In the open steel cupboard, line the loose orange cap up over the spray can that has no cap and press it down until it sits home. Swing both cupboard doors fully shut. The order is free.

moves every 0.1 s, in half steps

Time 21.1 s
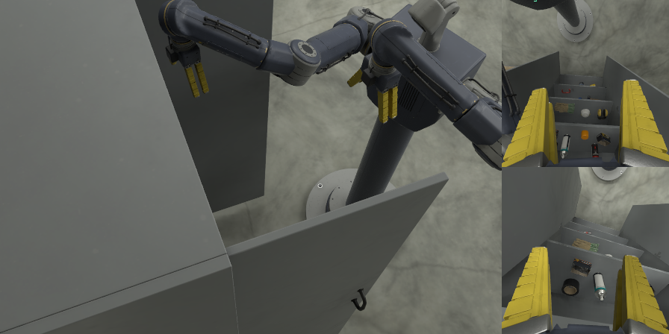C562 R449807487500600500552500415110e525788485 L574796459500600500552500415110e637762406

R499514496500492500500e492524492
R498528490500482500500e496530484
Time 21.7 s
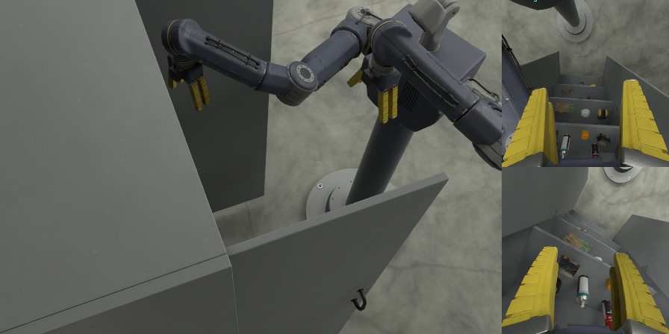C562 R448821480497600497574500433088e525803479 L574796459500600500552500415110e637762406

R490570451488468509500
R487572441483472513500
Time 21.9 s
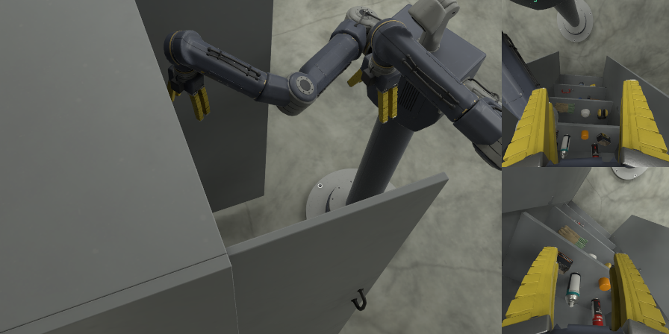C562 R447829474494599491582500442088e525811475 L574796459500600500552500415110e637762406

R485570434476478512500
R484564428470484512500
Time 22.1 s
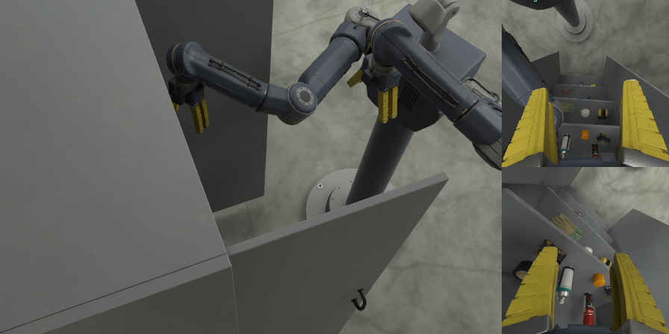C562 R445837467491598481586498449088e526819473 L574796459500600500552500415110e637762406

R483556426468490510500
R483550426465492507500
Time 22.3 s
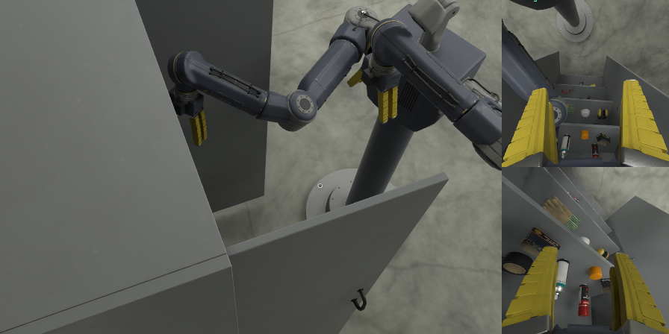C562 R444841460488595472588496452088e526825471 L574796459500600500552500415110e637762406

R485542425462496505500
R487536423462500504500e502550493
